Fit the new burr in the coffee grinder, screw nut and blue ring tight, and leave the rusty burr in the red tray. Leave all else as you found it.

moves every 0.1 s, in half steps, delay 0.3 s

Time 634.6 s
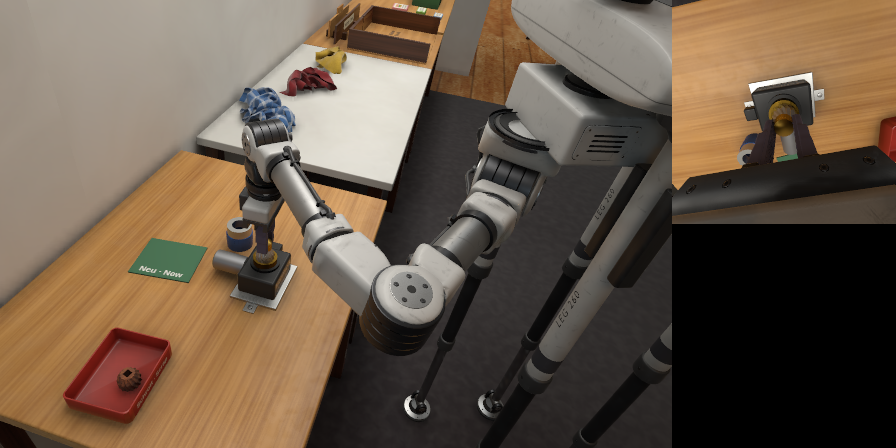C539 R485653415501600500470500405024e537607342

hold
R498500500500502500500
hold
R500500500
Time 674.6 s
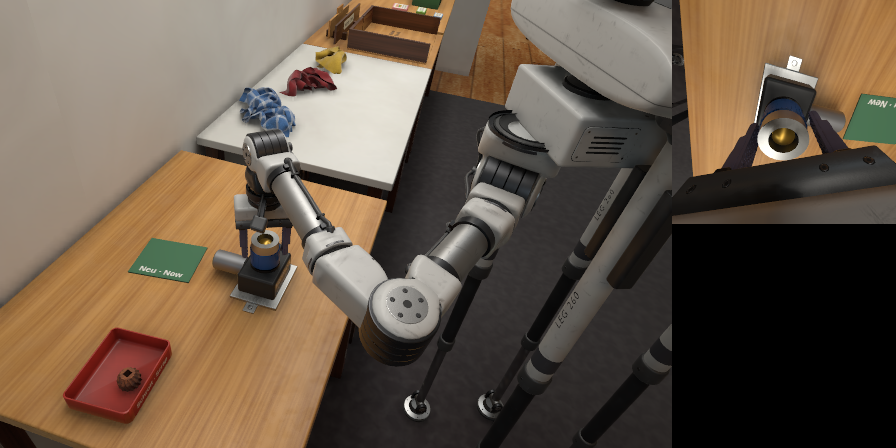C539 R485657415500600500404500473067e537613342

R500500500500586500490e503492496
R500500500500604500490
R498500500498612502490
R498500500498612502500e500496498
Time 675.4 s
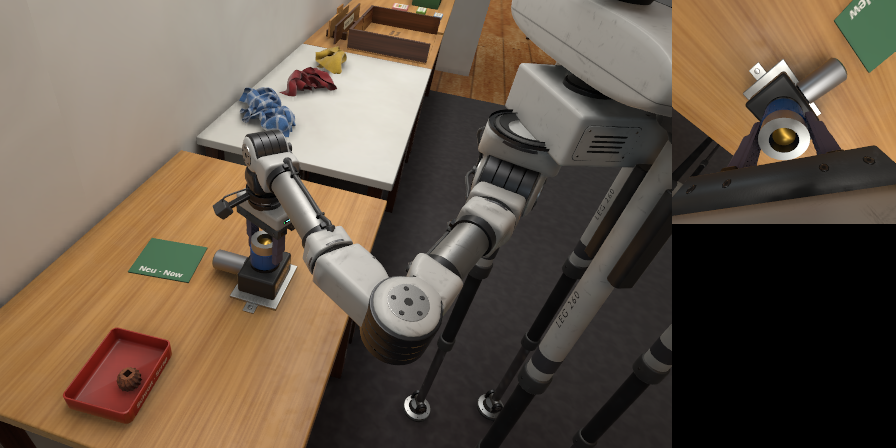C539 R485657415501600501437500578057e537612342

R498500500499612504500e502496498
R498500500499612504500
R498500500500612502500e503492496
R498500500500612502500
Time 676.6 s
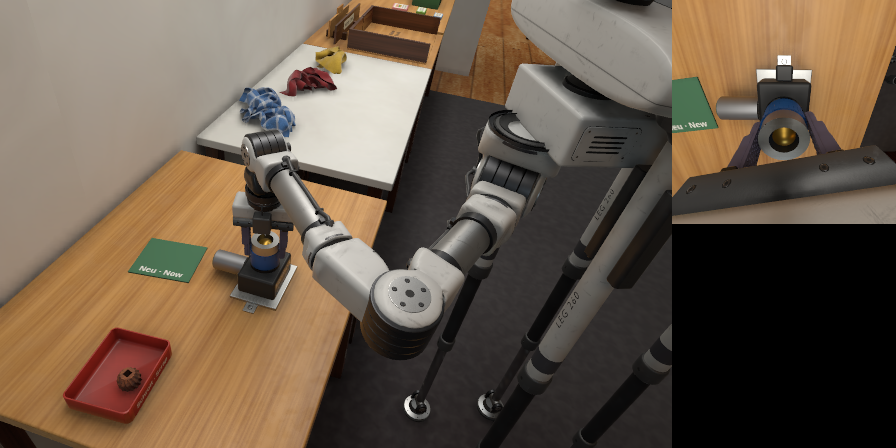C539 R485657414501600500599499488057e537609342

R500500502502612502500
R500500502502612502500e505502497
R500500502502614502500
R500500500502614502500e505496497
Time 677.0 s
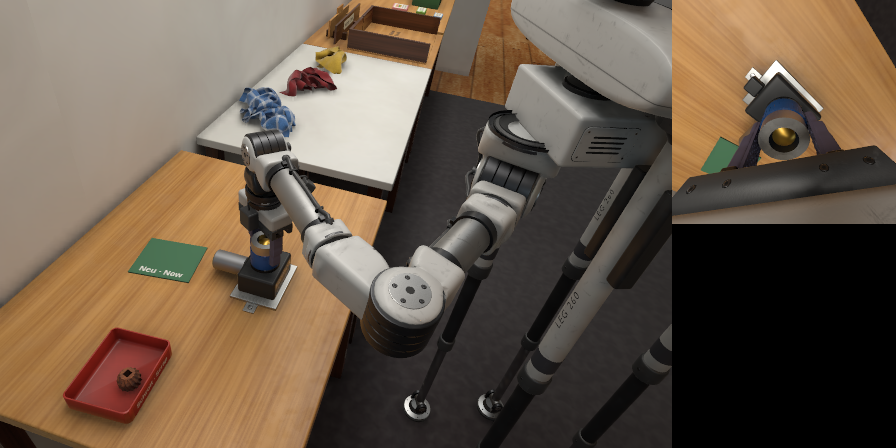C539 R485658415501600499550499413057e537608342

R500500500502612502500
R500500500502608502510
R500500500502594500500e502500498
R500500500502574500500
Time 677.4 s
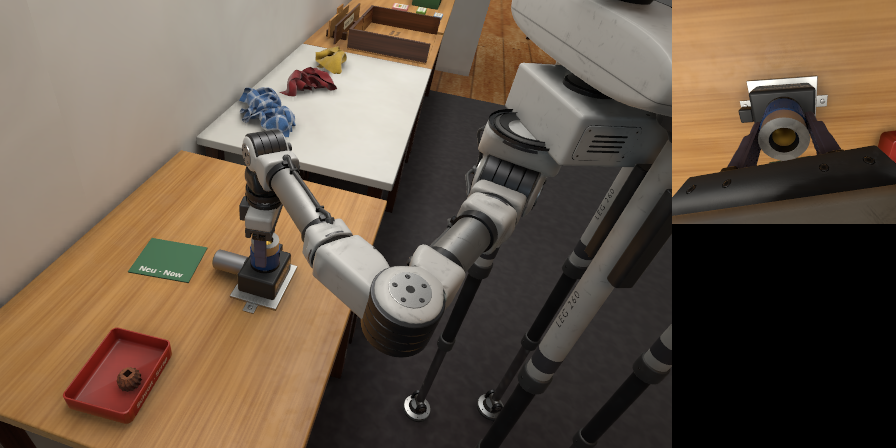C539 R485658415500600499470499405057e537607342

R500500500502542500500
hold
hold
hold
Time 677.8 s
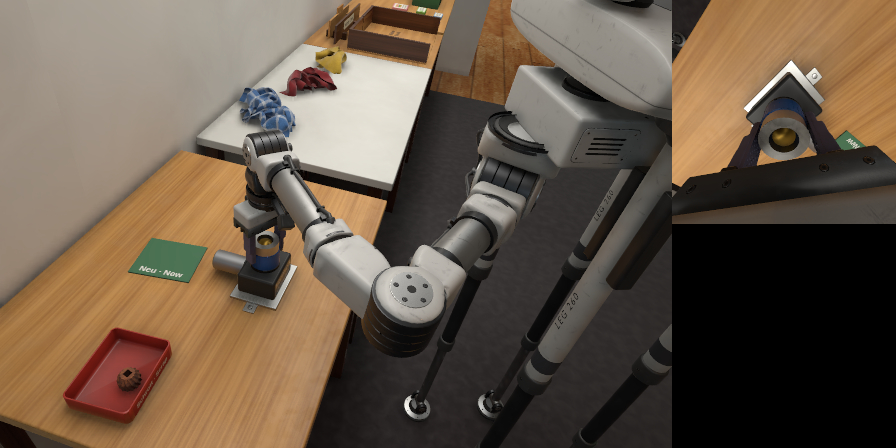C539 R485658415500600500426500432064e537607342

hold
hold
R500500500500484500500
R500502500500464500500
R500502500500434500500e500496500
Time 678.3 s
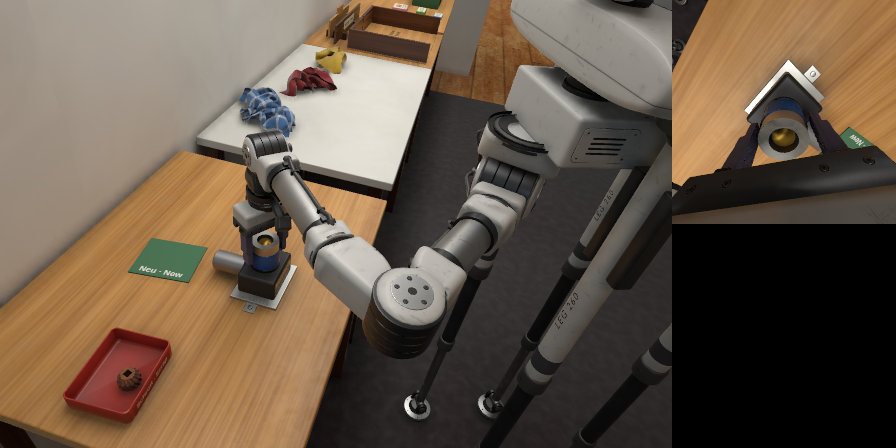C539 R485658415500600500425500434067e538608342

R500500500500408500500
R500500500500394500500
R500500500502392500500e502502498
R500500500502392500500
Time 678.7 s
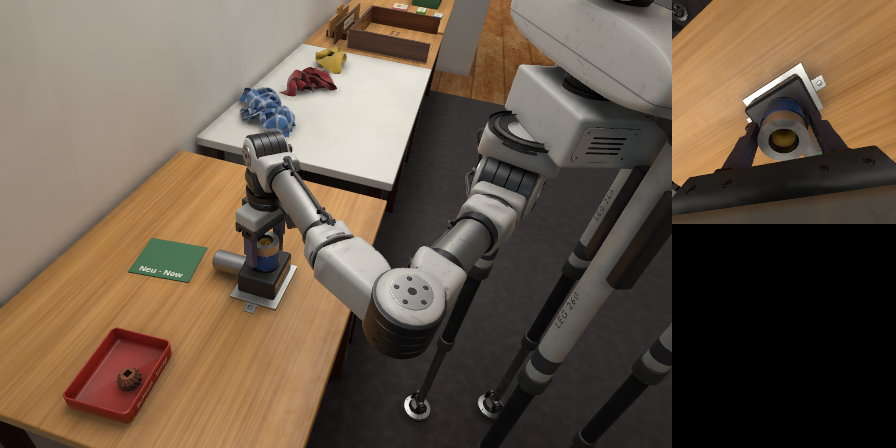C539 R485658415500600500453500412067e538608342

R500500500500392500500
R500500500500392498500e498500502
R498500500500392498500
R500500500500392500500
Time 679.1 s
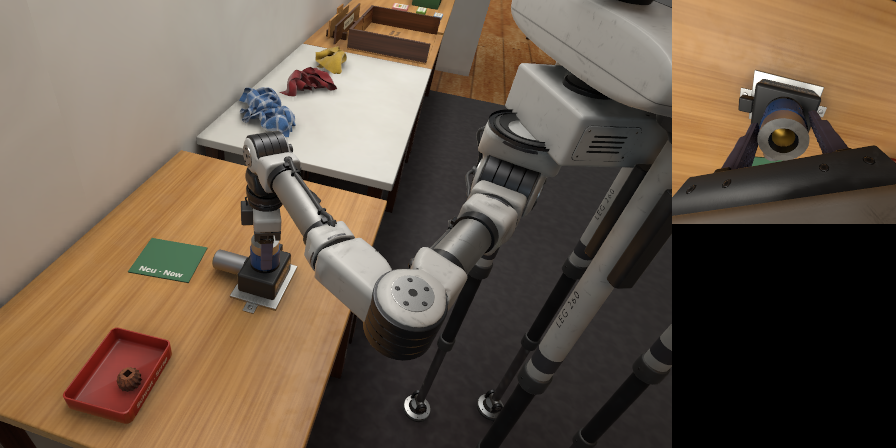C539 R485658415499600500530500405067e538608341

R500500500500392500500e500502500
R500500500500392500500
R500500500500394500500e500502500
R500500500502408500500
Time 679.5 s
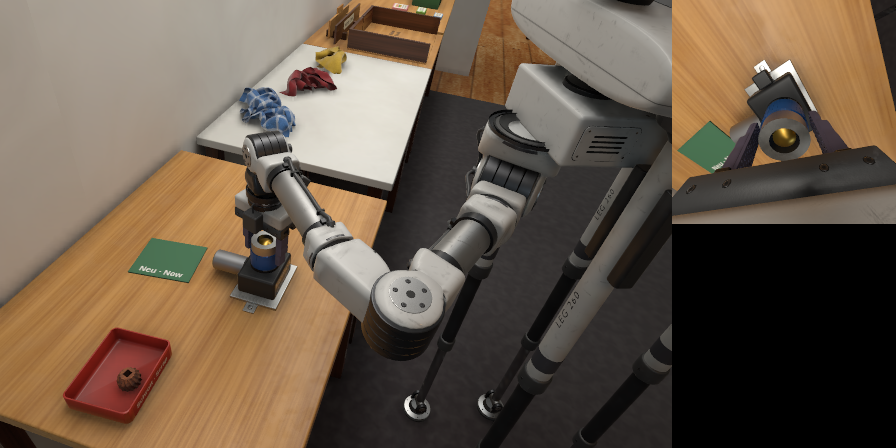C539 R485658415500600500589500454067e538609342

R500500500502426500460
R500500500500456500460e498498502
R500500500500482500460
R500500500500496498460
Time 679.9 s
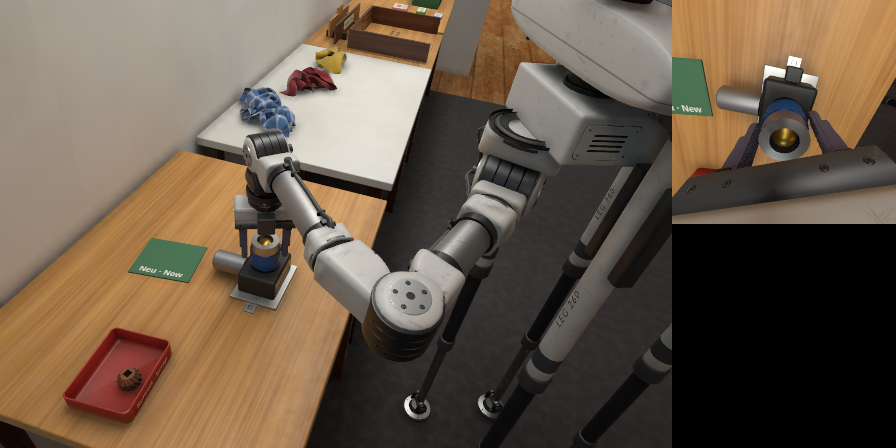C539 R485658415499600500595501530067e538610342

R500500500500500500490
R500500500500500500490
R500500500500500500490
hold
hold
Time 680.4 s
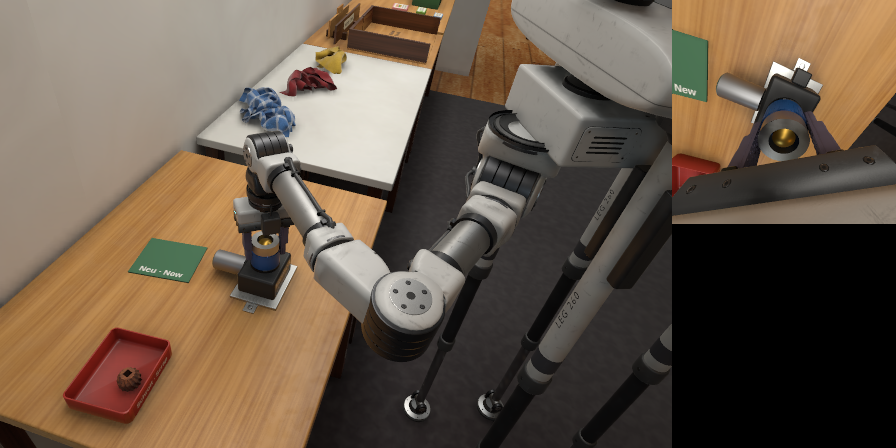C539 R485658415500600500593500538057e538609342

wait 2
R500500500500530500500
R500500500500562500500
R500500500500584500500e500494500
R498500500500596500500
R498500500500602500500
R498500500498602502500e498494502
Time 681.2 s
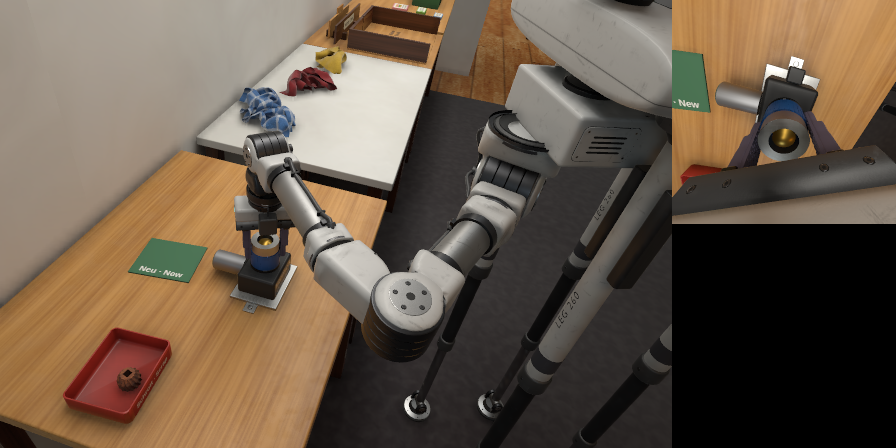C539 R485658415500600500599500517057e538610342

R498500500498602502500
R498500500498602502500
R498500500500590502500e500494500
R498500500500576502500
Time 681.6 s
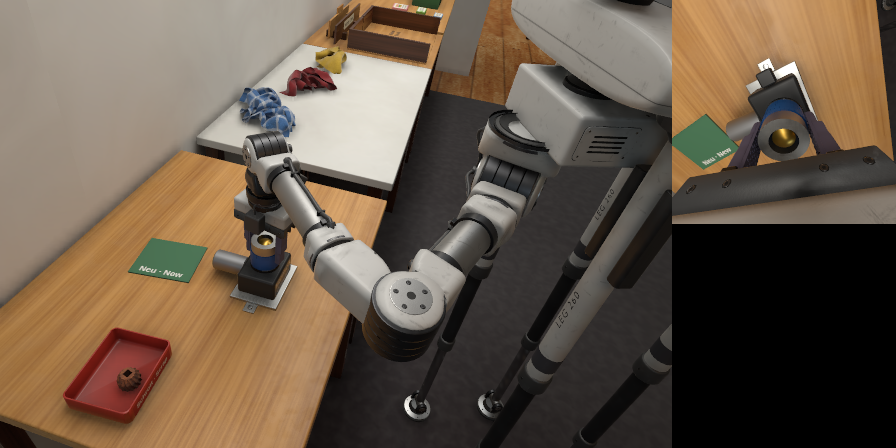C539 R485658415500600500585500447057e538609342

R498500500500568502500
R498500500500564502500
R498500500500542502500
hold
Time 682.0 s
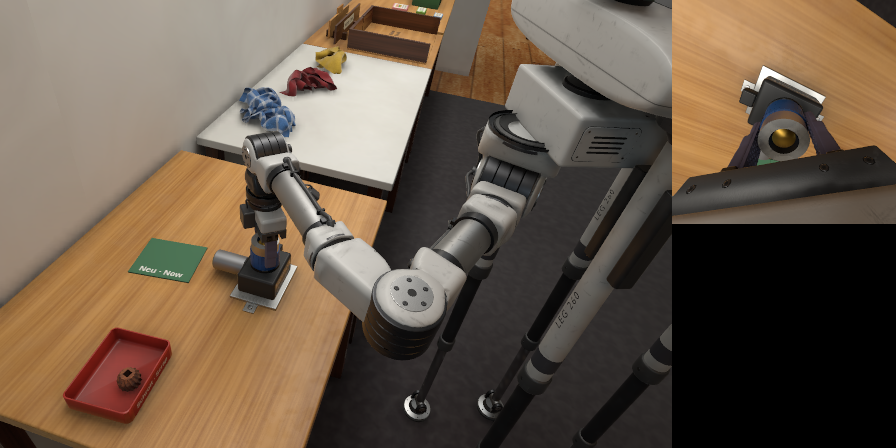C539 R485658415500600501529500404057e538608342

R500500500500500500500
R500500500500498500500
hold
hold
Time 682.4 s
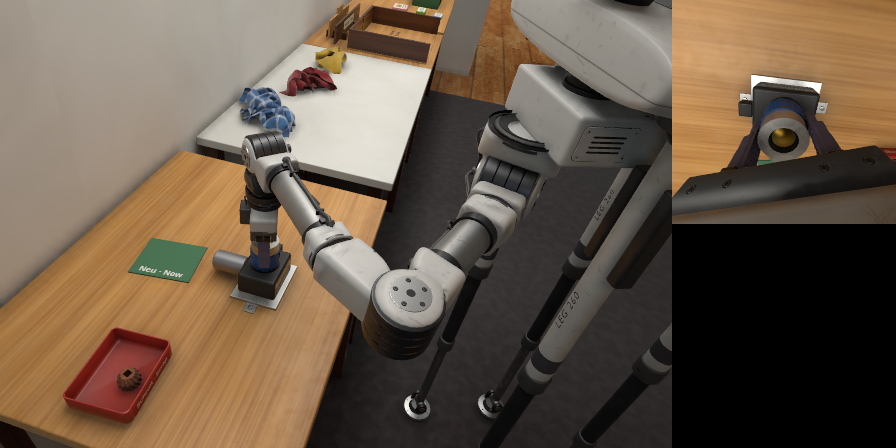C539 R485658415501600500509500400057e538609342

hold
R500500500500510500500
R500500500500520502500
R500500500500520502500
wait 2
R502500500500512500516
hold
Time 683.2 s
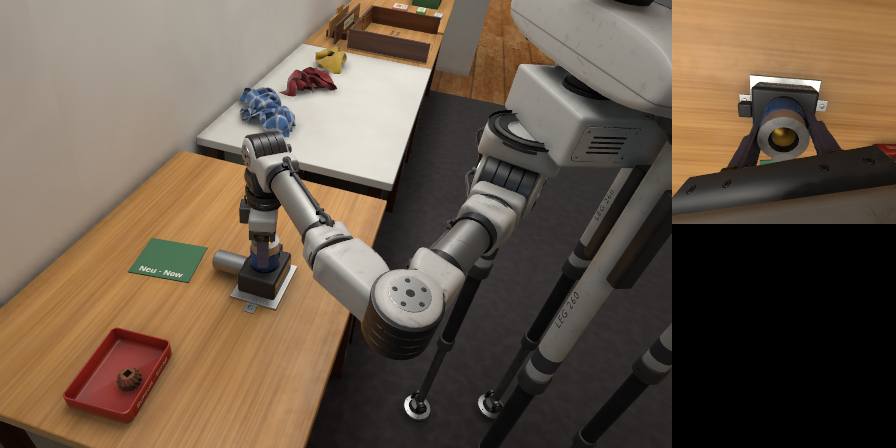C539 R485658415500600500504500400057e537609342

hold
hold
hold
hold
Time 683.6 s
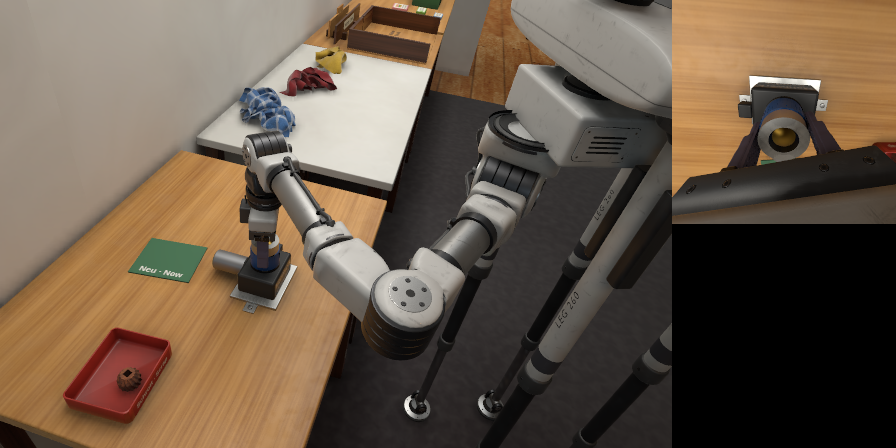C539 R485658415500600500503500400057e537609342

hold
hold
R500492500
R500478500
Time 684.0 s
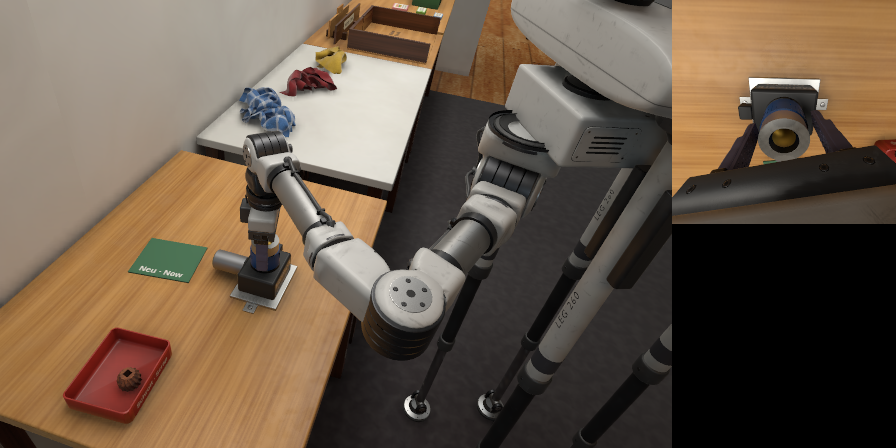C539 R485658415500600500499500400073e538609342

R500458500
R500440500502500500537e498466500
R500422500e500436502
R502410498e504412503
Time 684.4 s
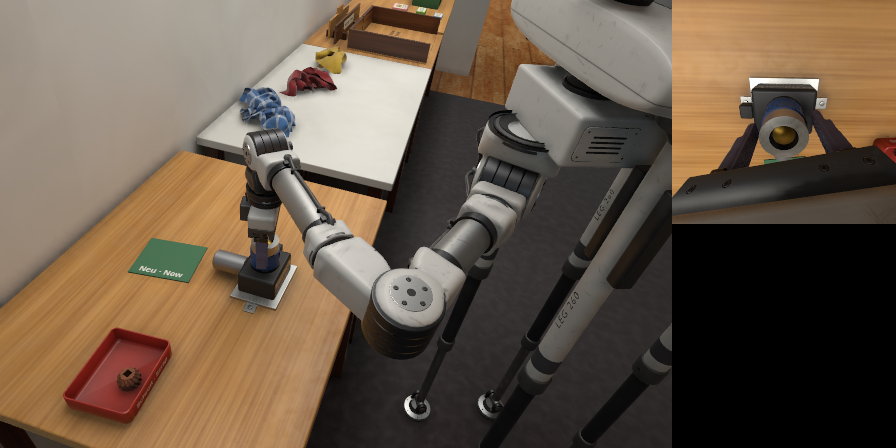C539 R485656415500600500499500400073e537608342

R502414500e501428506
R500430500e499456508
R500452500e499468508
R500470500e503468505
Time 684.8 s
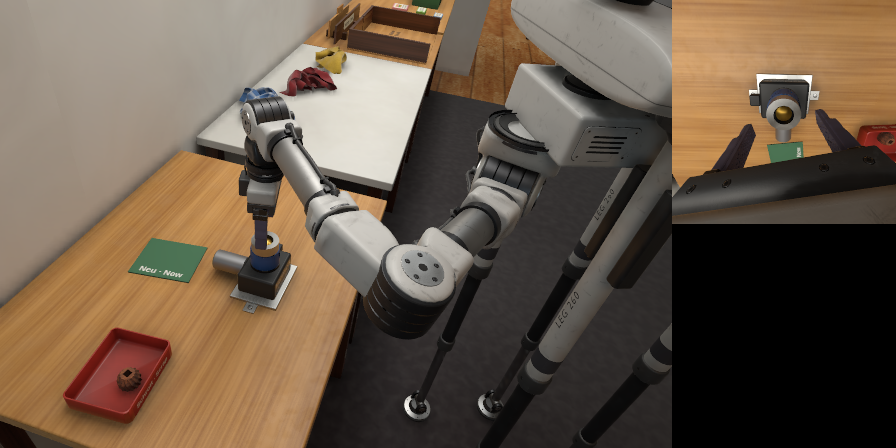C539 R485638414499600500499500400099e538592342

R500486500e504478503
hold
hold
hold
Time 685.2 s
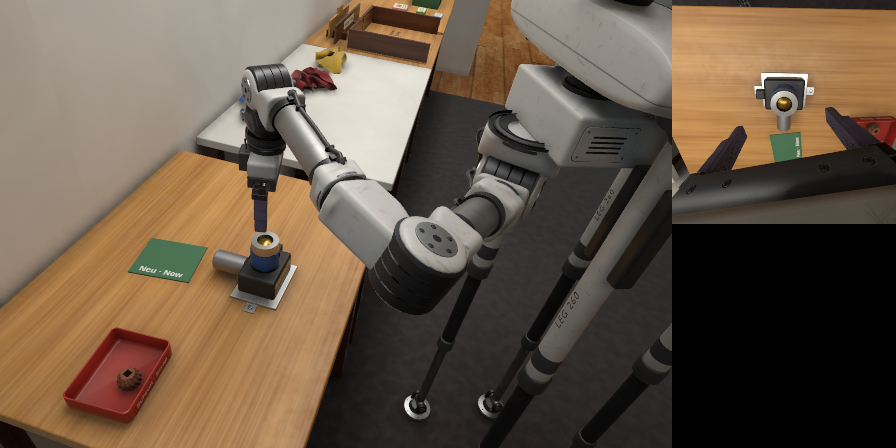C539 R485628415499600500499500400110e538586343

hold
hold
hold
hold
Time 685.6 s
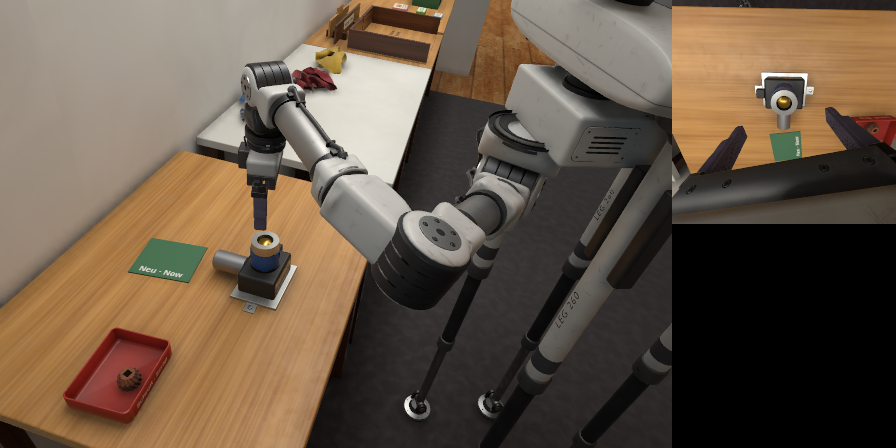C539 R485628414500600500499500400110e538586343

hold
hold
hold
hold
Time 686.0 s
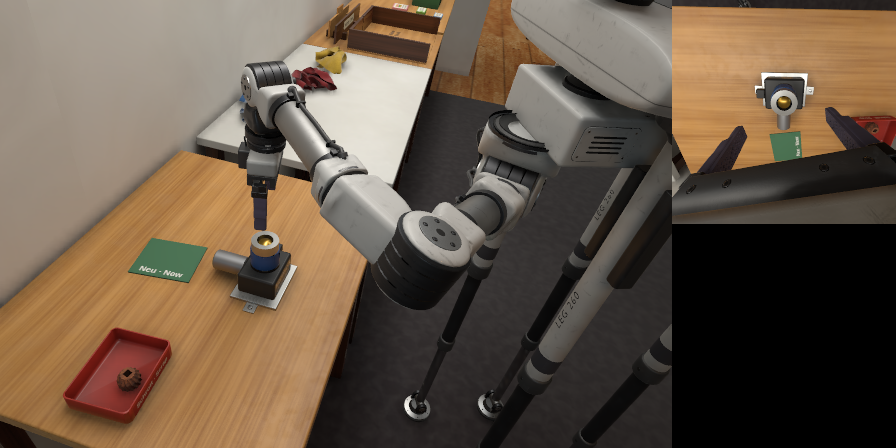C539 R485628414500600500499500400110e538586343

hold
hold
hold
hold
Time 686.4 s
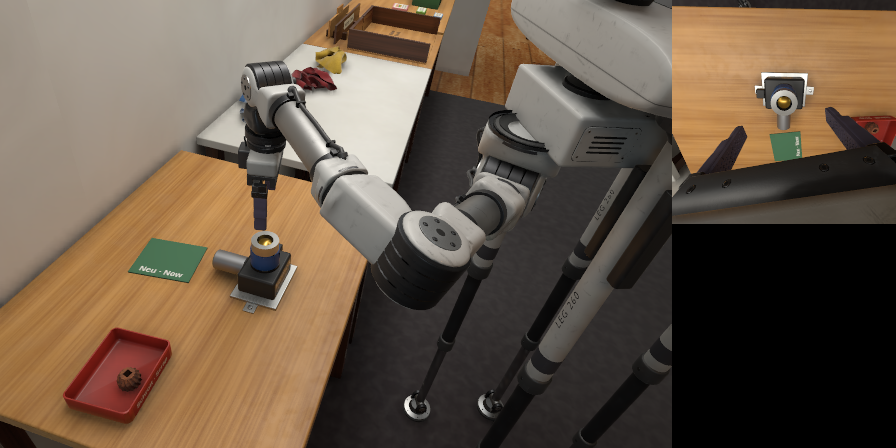C539 R485628414500600500499500400110e538586343

done
